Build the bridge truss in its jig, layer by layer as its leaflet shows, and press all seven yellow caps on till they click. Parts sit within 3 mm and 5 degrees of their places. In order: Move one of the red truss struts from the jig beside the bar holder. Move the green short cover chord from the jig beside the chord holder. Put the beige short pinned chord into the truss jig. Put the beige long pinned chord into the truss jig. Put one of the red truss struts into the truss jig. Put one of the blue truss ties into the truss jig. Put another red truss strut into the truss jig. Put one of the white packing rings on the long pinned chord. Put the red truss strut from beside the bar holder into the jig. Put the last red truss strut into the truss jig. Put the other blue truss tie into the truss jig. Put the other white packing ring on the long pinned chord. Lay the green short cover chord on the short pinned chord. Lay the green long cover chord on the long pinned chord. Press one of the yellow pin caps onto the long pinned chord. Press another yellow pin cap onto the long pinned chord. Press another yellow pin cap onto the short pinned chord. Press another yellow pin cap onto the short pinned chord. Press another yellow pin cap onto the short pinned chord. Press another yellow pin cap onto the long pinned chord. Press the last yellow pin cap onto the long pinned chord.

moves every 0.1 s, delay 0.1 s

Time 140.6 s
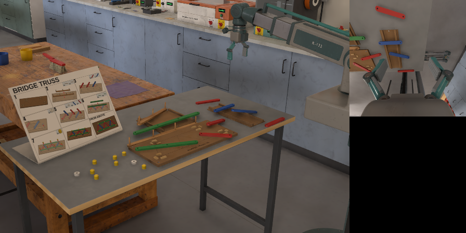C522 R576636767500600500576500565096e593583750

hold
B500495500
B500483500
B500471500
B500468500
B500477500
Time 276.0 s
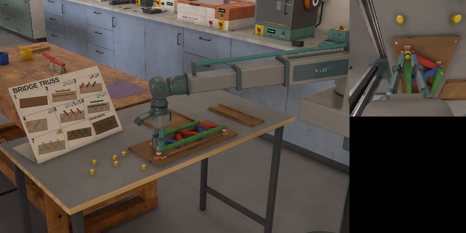C522 R486681618500600500434499575015e510622622

hold
hold
R500499500
hold
hold
R500501500
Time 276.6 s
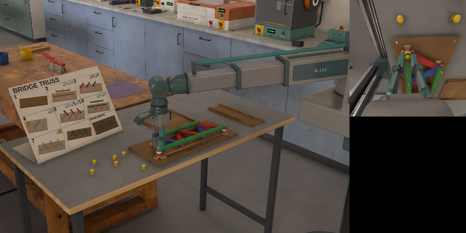C522 R486680619500600500434500575015e510621623

R500502500500500500515
hold
R500502500
hold
hold
hold
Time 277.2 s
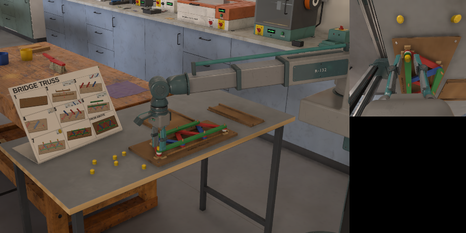C522 R486681619500600500434500575030e510622623

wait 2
R500493500
R500487500
R500482500
R498482497500500500506
R485486481
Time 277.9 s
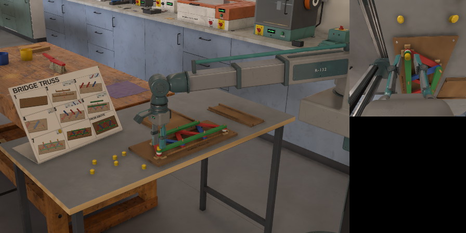C522 R486678619500600500434500575030e510619623

R470492464
R462498454500501500500
R463503456
R475511469
R486519483
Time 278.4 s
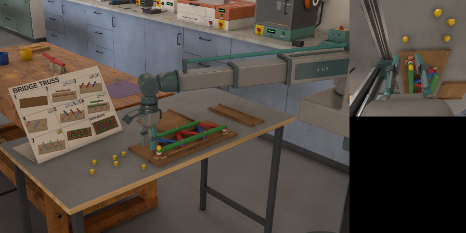C522 R476675606500600500435500576036e500616612

R495523493
R499523498
R500520499
R500516500
R500513500
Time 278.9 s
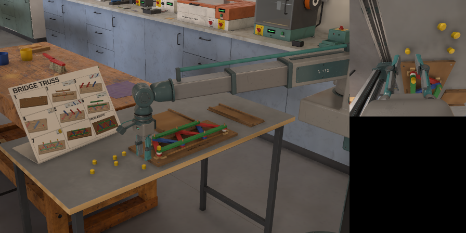C522 R472683602500600500435500576036e496623608

R500509500
hold
hold
hold
hold
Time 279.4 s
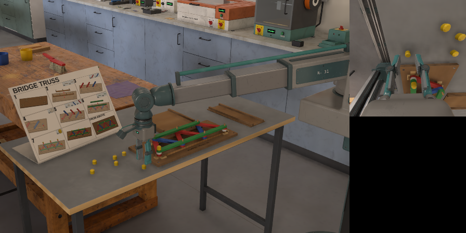C522 R472686602500600500435500576036e496627608

R500504500
R500508500
R500513500
R500516500
R500514500
R500510500500500500464
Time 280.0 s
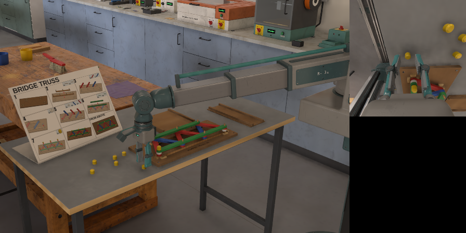C522 R472690602500600500435500576036e496629608

R500506501
hold
R500502500
hold
hold
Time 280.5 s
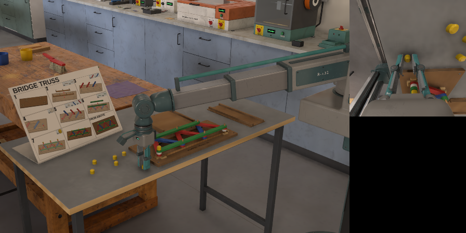C522 R472692602500600500435500576015e496632608

hold
hold
R500494500
R500487500
R500475500
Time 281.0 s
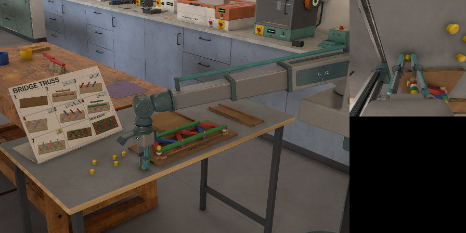C522 R472692602500600500435500576014e496632608

R501465501
R504459504
R510458510
R523467523
R536477536
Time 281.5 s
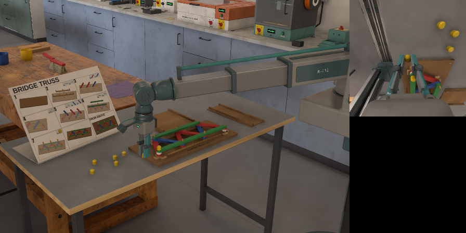C522 R473679603500600500435500576014e498620609

R547488547
R553494553
R557498555
R557500556
R552502551
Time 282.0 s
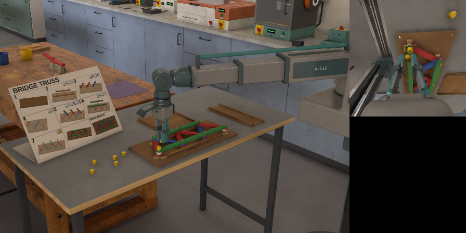C522 R491673621500600500435500576014e516615625

R544505544
R532508532
R521510520
R511509511
R505508505
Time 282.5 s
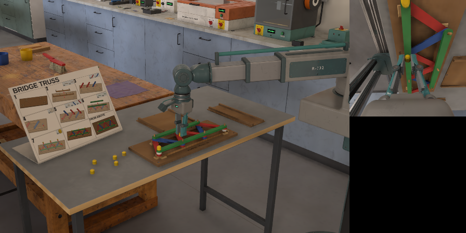C522 R507675637500600500435500576014e532617639

hold
R500503500
hold
hold
hold
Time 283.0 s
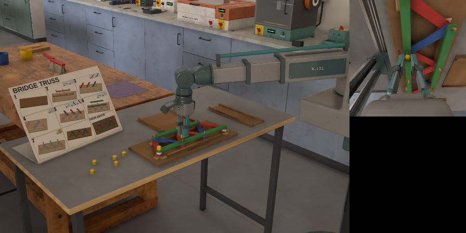C522 R508677638500600500435500576014e533618640

R500502500
R500503499
R500505499
R500505499
R500507500
R500508500
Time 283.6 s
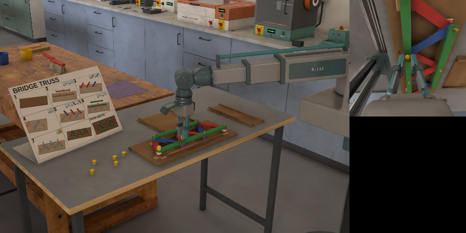C522 R508679638500600500435500576014e533619640

R500509500
R500509500
R500508500
R500508500
hold
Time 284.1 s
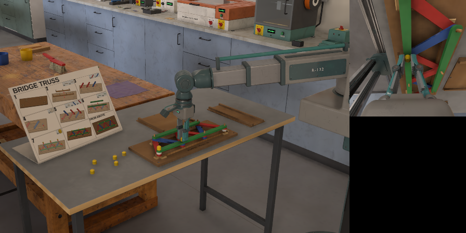C522 R508681638500600500435500576014e533622640

hold
R500502500
R500497500
hold
hold
hold
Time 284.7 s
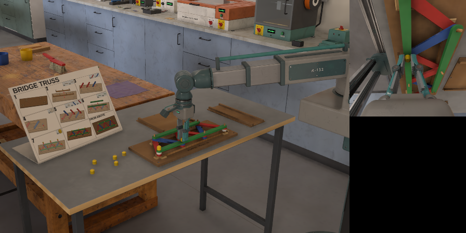C522 R508681638500600500435500576014e533621640

hold
hold
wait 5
R500501499
R500502499500500500515
hold
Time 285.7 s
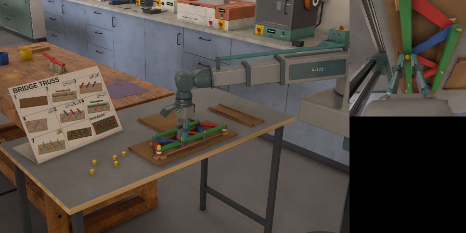C522 R508681638500600500435500576014e533621640

hold
R500501500
hold
hold
hold
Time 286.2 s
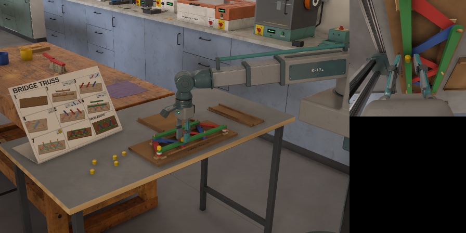C522 R508681638500600500435500576030e533622640

hold
R500493500
R499487500
R495482497
R487482493500500500506
R470485484
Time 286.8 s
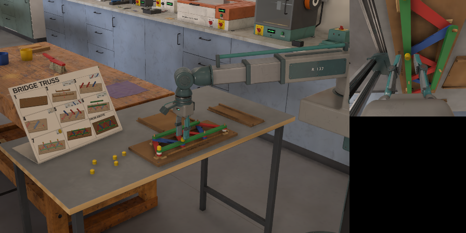C522 R508677638500600500435500576030e533619640

R453490474
R439495467
R431498462
R428499460
R427500459
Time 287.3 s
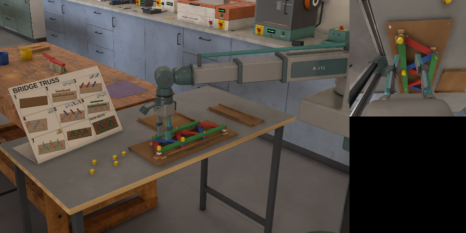C522 R487674626500600500435500576035e515616631

R426500459
R426500458
R426501459
R426503458
R426510459
